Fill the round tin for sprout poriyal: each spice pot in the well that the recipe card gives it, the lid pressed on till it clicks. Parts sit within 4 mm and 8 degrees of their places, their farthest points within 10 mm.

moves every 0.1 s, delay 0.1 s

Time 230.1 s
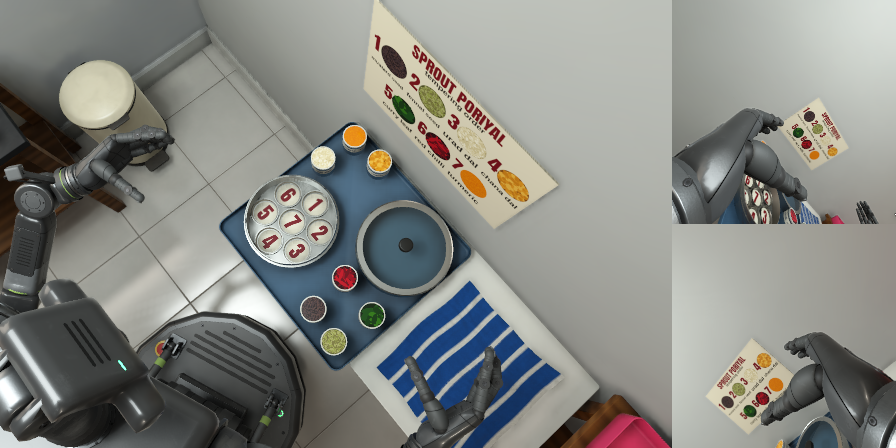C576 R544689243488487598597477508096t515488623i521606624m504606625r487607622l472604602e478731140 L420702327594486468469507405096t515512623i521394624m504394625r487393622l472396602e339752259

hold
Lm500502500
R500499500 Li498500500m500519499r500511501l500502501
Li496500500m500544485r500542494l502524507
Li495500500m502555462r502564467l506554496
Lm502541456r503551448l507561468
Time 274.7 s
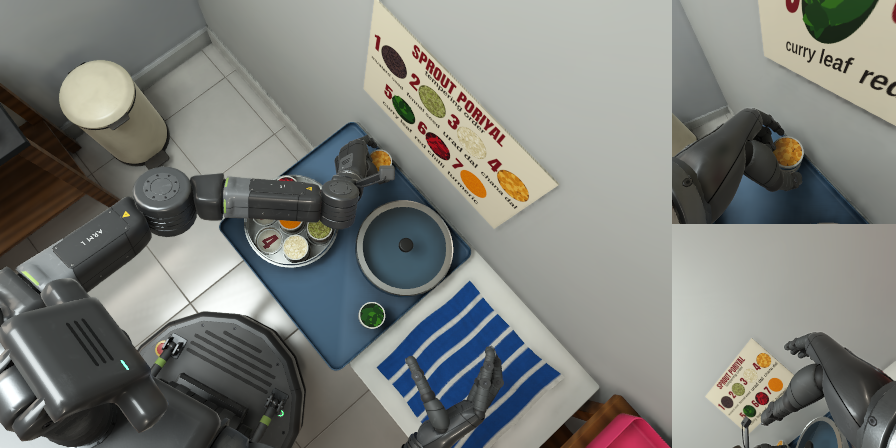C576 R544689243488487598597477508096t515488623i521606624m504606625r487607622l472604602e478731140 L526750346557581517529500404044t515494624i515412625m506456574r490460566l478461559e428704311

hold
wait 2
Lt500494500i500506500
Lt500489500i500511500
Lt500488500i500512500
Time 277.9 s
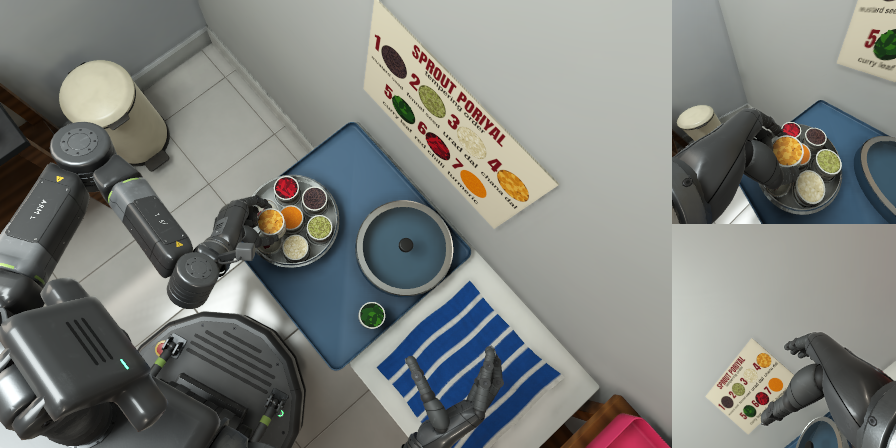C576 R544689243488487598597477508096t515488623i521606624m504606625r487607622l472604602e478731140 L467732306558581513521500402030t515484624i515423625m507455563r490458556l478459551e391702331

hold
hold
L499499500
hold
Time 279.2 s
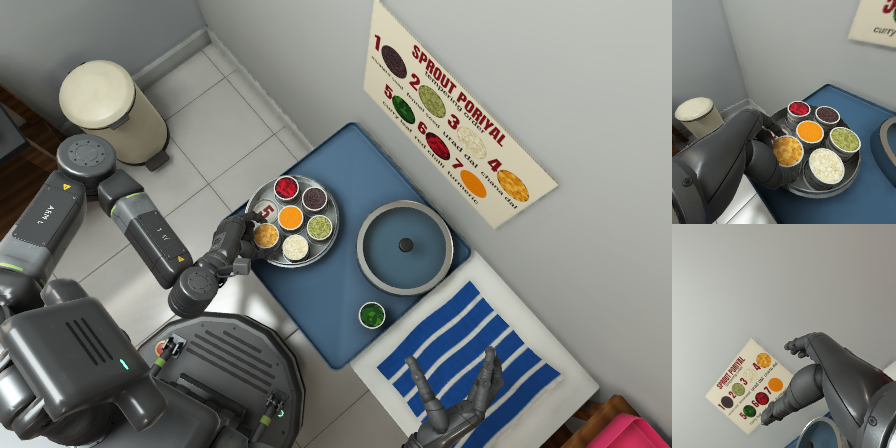C576 R544689243488487598597477508096t515488623i521606624m504606625r487607622l472604602e479731140 L465748305558581513522500402030t515484624i515423625m507455563r490458556l478459551e389710328

L499504500
hold
hold
Lt501489499i501511499
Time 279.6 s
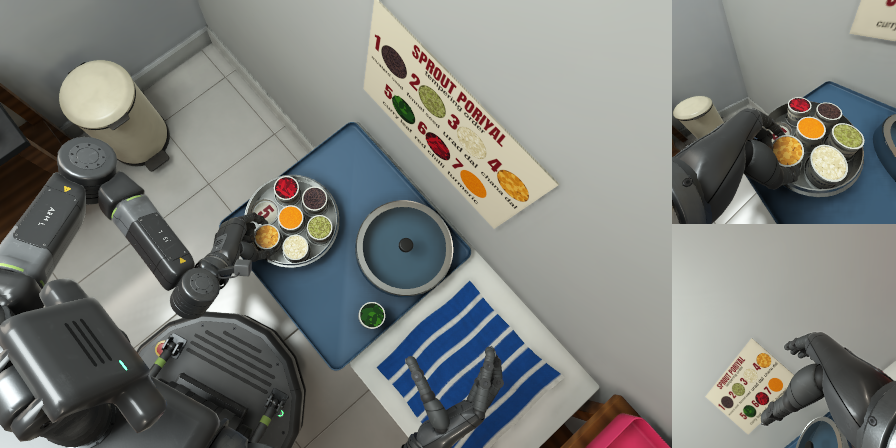C576 R544689243488487598597477508096t515488623i521606624m504606625r487607622l472604602e478731140 L465750304558581513521501402031t516485624i515422625m507455563r490457556l478459551e389710328

L499499500t499500500i499500500
Lt500501500i500499500
Lt500502500i500499500
L500498500t500502500i500498500
L500495500t500502500i500498500
L500488500t500504500i500496500m500501504r500502504l500501502
L501482498500501500500t499503500m500502507l500502505
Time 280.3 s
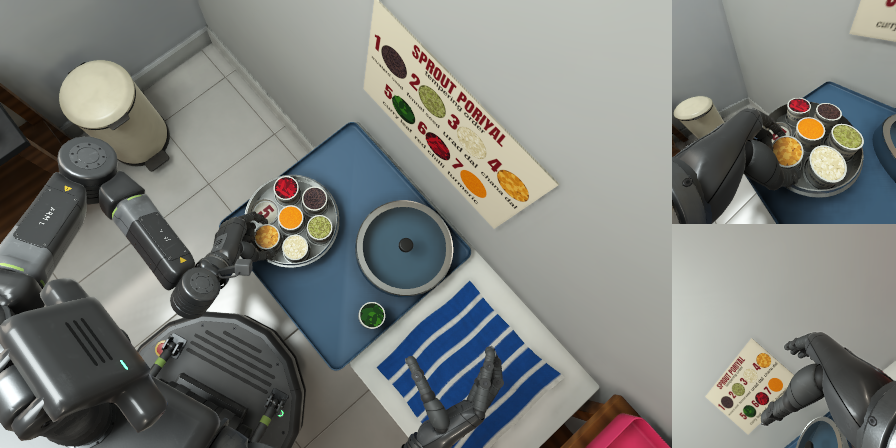C576 R544689243489487598597477508096t515488623i521606624m504606625r487607622l472604602e478731140 L465748305557581513522500402036t516488624i515419625m507456563r490458556l478459552e389710328

L508479493500505500500m500501509r500502507e511488503
L517478487500509500500e517485502
L528481480500514500500m500499504r500501504l501500502e523486500
L535485475500518501500m500500502r500500502e526488497
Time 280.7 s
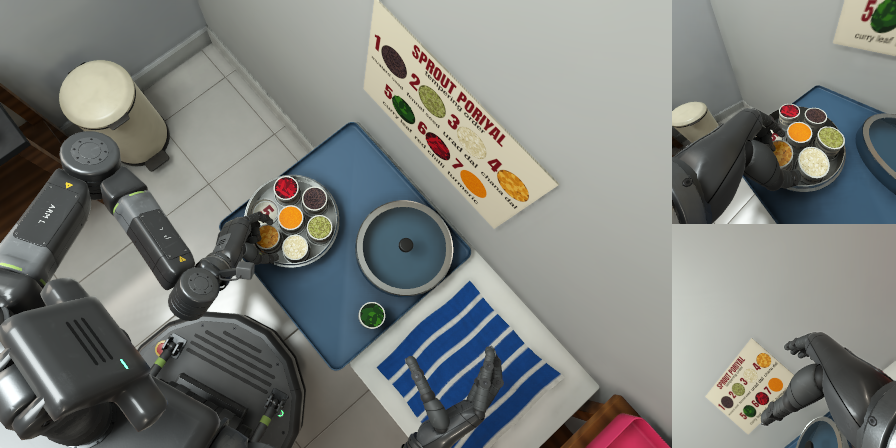C576 R544689243488487598597477508096t515488623i521606624m504606625r487607622l472604602e479731140 L472740300558581507511500401039t515490624i515416625m507457572r490460563l478461556e395705329

L539491472500520501500m500500502r500500502l501500502e527490495
L539493471500520501500r500500502l500500502e526490493
L540495471500520500500e525491492
L540497471500520500500l500500501e524493491
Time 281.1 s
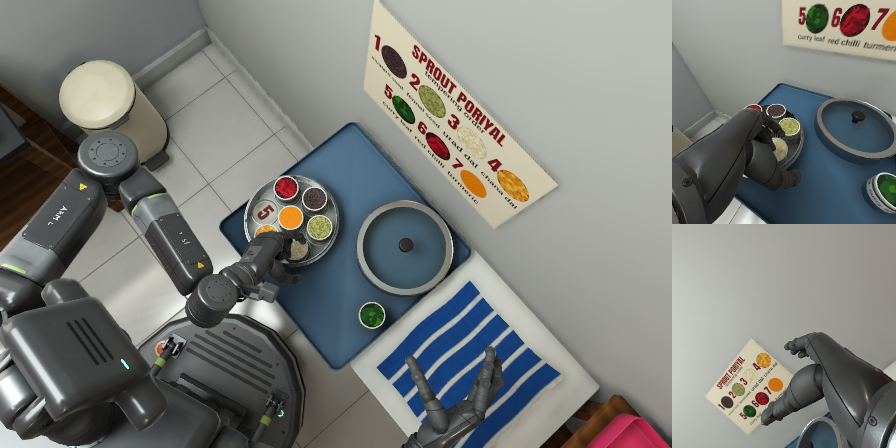C576 R544689243488487598597477508096t515488623i521606624m504606625r487607622l472604602e479730140 L487738288557582491484501401039t515490624i515416625m507457574r490460566l479461559e405701326

L540499471500520500500e524494490
L541499471500520500500e525494489
L541501470500520500500
L540502471500520500500e520511484
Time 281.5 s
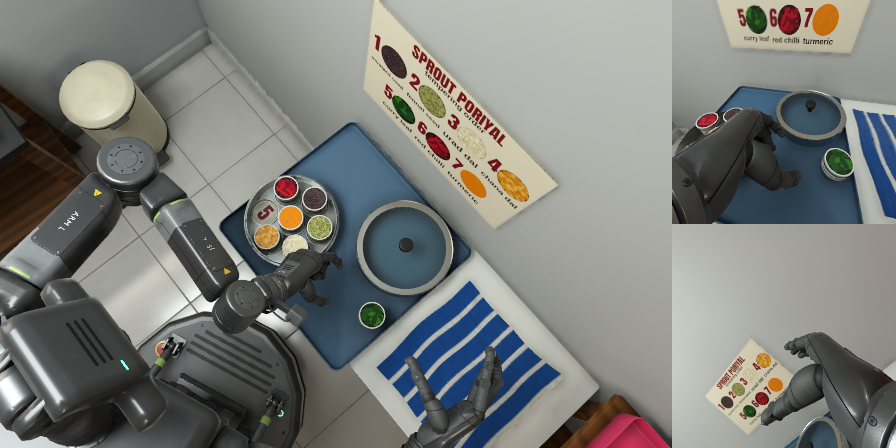C576 R544689243489487598597477508096t515488623i521606624m504606625r487607622l472604602e479730140 L504738276552583477458501409039t515490624i515416625m507457574r490460566l479461559e415699322

L536503474500520500500e515522482
L532504477500519501500e512521483
L526506482500516500500e511510488
L520506486500513500500
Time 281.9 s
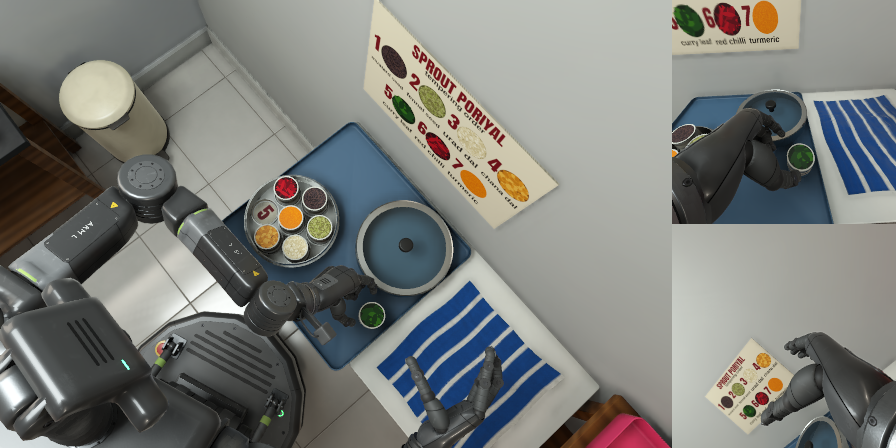C576 R544689243488487598597477508096t515488623i521606624m504606625r487607622l472604602e478730140 L517740266543583465437500422039t515490624i515416625m507457574r490460566l479461559e421705316

L511505492500508500500
hold
hold
hold
